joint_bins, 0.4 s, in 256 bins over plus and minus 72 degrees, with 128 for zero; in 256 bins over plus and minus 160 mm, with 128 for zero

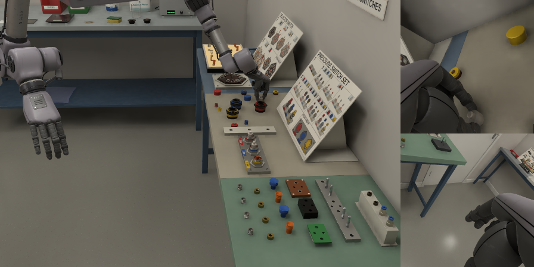R joints -22 12 135 6 -76 9, 350 -300 213, 0 0 -100, 100 0 0, 96, tips 15 -12 123, 26 105 124, 5 106 125, -16 106 122, -40 102 103. L joints -43 43 79 0 -49 123, 95 670 18, 0 0 -100, 11 -99 0, 5, tips 14 -31 125, 22 -60 127, 5 -43 74, -11 -40 66, -27 -38 59. Torso joints 694. Base. Camera 1361 -521 781, -72 49 -49, 56 83 1

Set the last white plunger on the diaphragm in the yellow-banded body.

128 128 128 128 128 128 255 128 128 128 128 128 128 128 128 128 128 128 128 128 128 128 123 131 133 128 128 130 0 128 126 127 129 128 127 128 128 126 128 128 126 128 128 125 128 128 128 128
